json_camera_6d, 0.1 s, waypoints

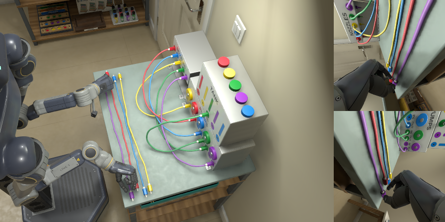R -155 323 1321, 20 96 21, 95 -24 21, 7, tips 15 31 125, 15 62 125, 6 43 75, -10 40 66, -22 39 60. L -315 -140 1575, -30 -31 90, -94 27 -22, 7, tips 15 -31 125, 15 -62 125, 6 -44 74, -10 -40 66, -21 -39 60. Base. Camera 2194, 6 -50 -87
{"right": {"position": [-0.155, 0.323, 1.321], "rotation": [-0.252, -0.153, 0.956, 0.947, -0.242, 0.211], "gripper": 0.007, "thumb": [0.015, 0.031, 0.125], "index": [0.015, 0.062, 0.125], "middle": [0.006, 0.043, 0.075], "ring": [-0.010, 0.040, 0.066], "little": [-0.022, 0.039, 0.060]}, "left": {"position": [-0.315, -0.140, 1.575], "rotation": [0.169, 0.912, 0.374, -0.938, 0.265, -0.223], "gripper": 0.007, "thumb": [0.015, -0.031, 0.125], "index": [0.015, -0.062, 0.125], "middle": [0.006, -0.044, 0.074], "ring": [-0.010, -0.040, 0.066], "little": [-0.021, -0.039, 0.060]}, "base": [0.000, 0.000, 0.000]}

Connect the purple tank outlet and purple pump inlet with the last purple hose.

{"right": {"position": [-0.154, 0.332, 1.331], "rotation": [-0.253, -0.153, 0.955, 0.947, -0.242, 0.212], "gripper": 0.007, "thumb": [0.015, 0.031, 0.124], "index": [0.016, 0.062, 0.125], "middle": [0.006, 0.043, 0.075], "ring": [-0.010, 0.040, 0.066], "little": [-0.021, 0.039, 0.060]}, "left": {"position": [-0.317, -0.137, 1.587], "rotation": [0.168, 0.912, 0.374, -0.938, 0.265, -0.223], "gripper": 0.007, "thumb": [0.015, -0.031, 0.125], "index": [0.015, -0.063, 0.126], "middle": [0.006, -0.044, 0.075], "ring": [-0.010, -0.040, 0.067], "little": [-0.021, -0.039, 0.060]}, "base": [0.001, 0.000, 0.001]}
